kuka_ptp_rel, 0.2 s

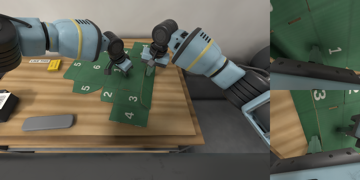R joints 95 17 -63 77 69 -94 62, 584 -67 872, 3 17 -98, 17 97 18, 0. L joints 126 11 -124 71 110 -49 9, 618 48 829, 16 -19 -97, 70 72 -3, 0. Torso joints 397. Base. Head 0 55. Camera 187 0 1291, 58 0 -82, 0 -100 0

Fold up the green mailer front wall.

R: PTP_REL {A1 0.83, A2 0.29, A3 0.00, A4 0.45, A5 0.24, A6 -1.42, A7 0.33}
L: GRIP(0.2)
